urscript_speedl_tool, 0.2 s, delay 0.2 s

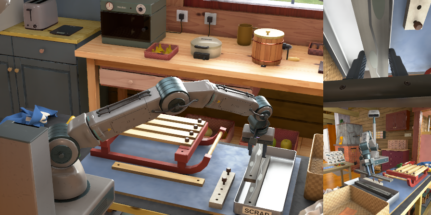R 370 962 1678, 9 96 28, -96 0 29, 39. Base. Camera 1117, 0 42 91, 100 -1 0

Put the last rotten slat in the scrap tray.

speedl(in_tool([0.026, -0.006, 0.079, 0.00, 0.00, 0.02]), a=5)
rq_move(255)
set_base([0.000, 0.000, 0.00])
